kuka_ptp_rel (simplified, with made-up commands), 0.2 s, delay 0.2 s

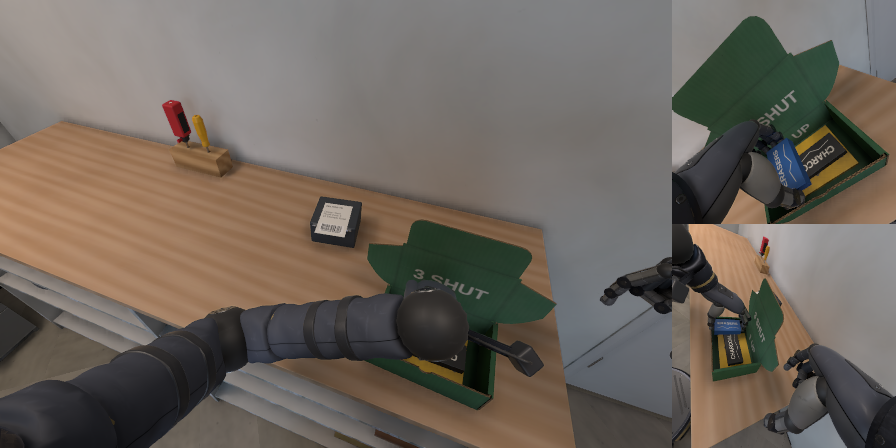R joints 32 107 -35 124 122 -48 -18, 385 -342 253, -10 14 -98, 82 58 0, 48, tips 15 4 124, 15 89 126, 6 44 74, -10 40 66, -21 39 60. L joints 43 2 -69 116 11 -109 62, 396 -98 123, 0 1 -100, -97 26 0, 70, tips 15 -3 125, 21 -88 126, 4 -88 125, -13 -88 122, -28 -86 109. Torso joints 754. Base. Camera 131 14 619, 70 13 -71, 18 -98 0

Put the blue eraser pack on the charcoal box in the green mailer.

R: PTP_REL {A1 0.27, A2 0.20, A3 -0.33, A4 -0.09, A5 0.39, A6 0.01, A7 -0.43}
R: GRIP(47.1)
L: PTP_REL {A1 -1.55, A2 0.89, A3 -1.76, A4 -2.69, A5 -1.59, A6 4.12, A7 0.70}
L: GRIP(55.0)
